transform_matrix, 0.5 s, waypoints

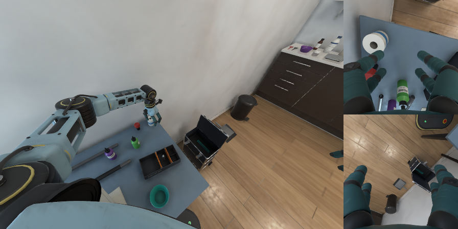R 370 -433 1195, 0 0 -100, 0 100 0, 112, tips 19 -66 131, 19 66 131, -19 66 131, -19 -66 131. L 546 288 911, -1 -1 -100, -41 -91 1, 56, tips 19 36 131, 19 -36 131, -19 -36 131, -19 36 131. Base. Head 18 48. Camera 128 24 1500, 63 21 -75, 31 -95 0
right matrix: -1.000 0.000 -0.001 0.370 0.000 1.000 0.000 -0.433 0.001 0.000 -1.000 1.195; gripper: 0.112; thumb: 0.019 -0.066 0.131; index: 0.019 0.066 0.131; middle: -0.019 0.066 0.131; ring: -0.019 -0.066 0.131
left matrix: 0.913 -0.407 -0.013 0.546 -0.407 -0.913 -0.006 0.288 -0.010 0.011 -1.000 0.911; gripper: 0.056; thumb: 0.019 0.036 0.131; index: 0.019 -0.036 0.131; middle: -0.019 -0.036 0.131; ring: -0.019 0.036 0.131
base: 0.000 0.000 0.000
head: 0.312 0.839

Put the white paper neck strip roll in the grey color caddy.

right matrix: -1.000 0.000 -0.002 0.370 0.000 1.000 0.002 -0.433 0.002 0.002 -1.000 1.195
left matrix: 0.764 -0.645 0.001 0.586 -0.645 -0.764 0.001 0.329 0.000 -0.001 -1.000 0.896; gripper: 0.057; thumb: 0.019 0.036 0.132; index: 0.019 -0.037 0.131; ring: -0.019 0.036 0.132
